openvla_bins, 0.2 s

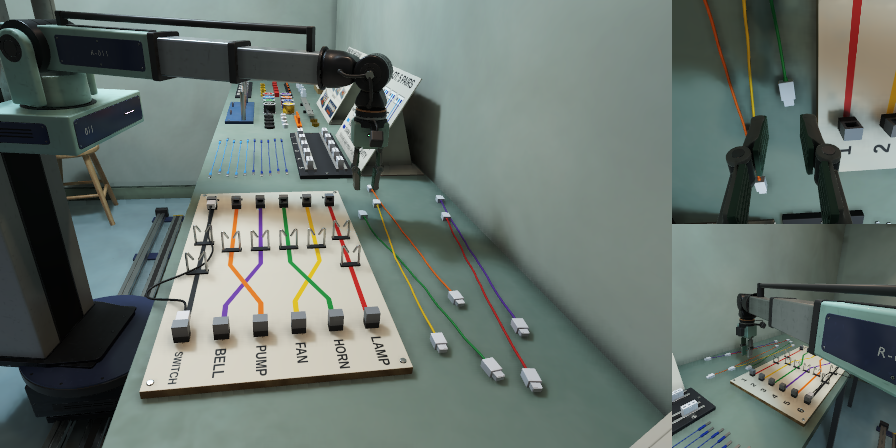R 66 -92 949, -4 90 43, -99 1 -11, 28. Camera 415, 4 -90 -44

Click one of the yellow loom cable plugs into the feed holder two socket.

140 129 149 129 129 128 74
